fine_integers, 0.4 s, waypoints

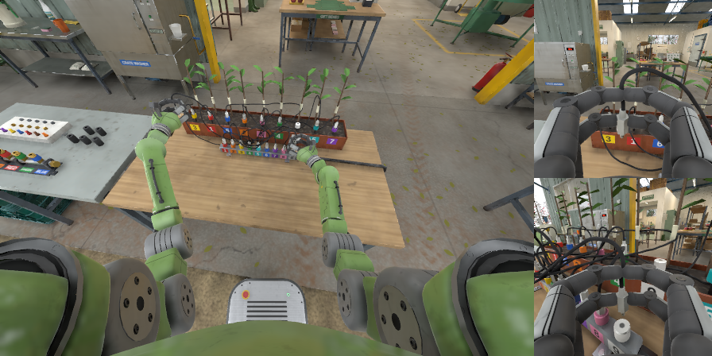R 753 -129 926, 89 46 0, 46 -89 0, 0, tips 19 -7 129, 18 6 130, -18 11 128, -18 -13 128. L 757 363 1107, 100 -5 3, -5 -100 -2, 0, tips 20 6 127, 18 -5 129, -18 -12 129, -18 12 127. Base. Head 0 55. Camera 106 1 1520, 57 0 -82, 0 -100 0
75327,-12870,92631,-19562,-4757,-19614,0,1923,-683,12905,1842,610,12980,-1842,1074,12771,-1842,-1275,12765,75652,36332,110708,21717,-695,22380,0,1970,611,12719,1842,-499,12890,-1842,-1194,12866,-1842,1183,12734,0,0,0,12,9583

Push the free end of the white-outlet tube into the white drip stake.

75363,-12764,90415,-19467,-4560,-19569,0,1839,1645,10829,1842,-2864,9483,-1842,-2155,9985,-1842,2083,10031,75656,36349,110696,21719,-688,22377,0,1807,-1696,11005,1842,2908,9561,-1842,2255,9837,-1842,-2153,9993,-18,2,-1,6,9586
